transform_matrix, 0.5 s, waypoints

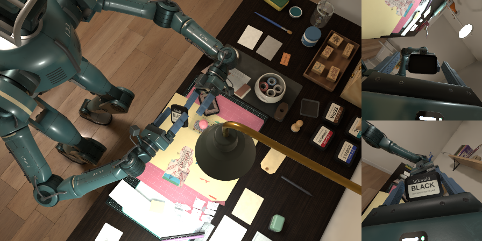R 529 -14 219, 25 97 6, 65 -21 73, 92. L 569 34 193, -18 -97 -19, 50 -25 83, 108. Base. Camera 709 -408 1312, -13 33 -94, 91 42 1
right matrix: -0.721 0.647 0.247 0.529 0.139 -0.214 0.967 -0.014 0.679 0.732 0.064 0.219; gripper: 0.092
left matrix: 0.850 0.497 -0.175 0.569 -0.052 -0.251 -0.966 0.034 -0.524 0.830 -0.188 0.193; gripper: 0.108
base: 0.000 0.000 0.000

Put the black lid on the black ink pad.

right matrix: -0.374 0.793 0.481 0.531 0.370 -0.348 0.861 0.023 0.850 0.501 -0.163 0.175; gripper: 0.085
left matrix: 0.996 0.021 -0.089 0.533 -0.066 -0.503 -0.861 0.108 -0.063 0.864 -0.500 0.172
